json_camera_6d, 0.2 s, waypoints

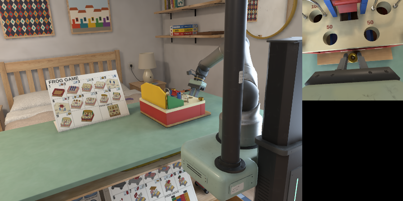R 250 -7 1445, -35 94 3, -49 -21 84, 30. Base. Camera 502, -7 -95 -29
{"arm": {"position": [0.250, -0.007, 1.445], "rotation": [-0.797, -0.281, -0.534, -0.491, -0.214, 0.845], "gripper": 0.030}, "base": [0.000, 0.000, 0.000]}

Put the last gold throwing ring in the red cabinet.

{"arm": {"position": [0.251, -0.001, 1.447], "rotation": [-0.797, -0.282, -0.534, -0.490, -0.215, 0.845], "gripper": 0.019}, "base": [0.000, 0.001, 0.000]}
